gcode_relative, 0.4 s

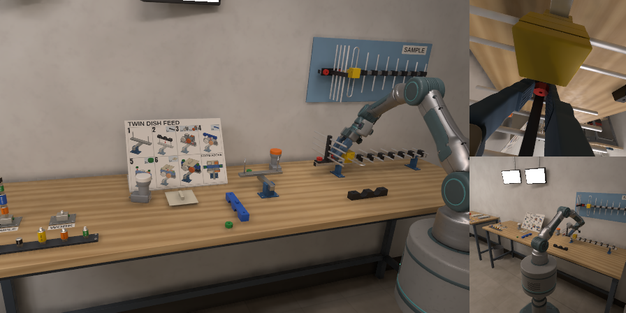R 638 -238 104, 25 52 -82, -89 45 2, 24. Base. Camera -178 1232 631, 68 -66 -33, -68 -73 5

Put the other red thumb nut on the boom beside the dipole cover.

G91 G1 X5.2 Y7.9 Z-0.5 A0.7 B0.2 C-42.1 S14.6
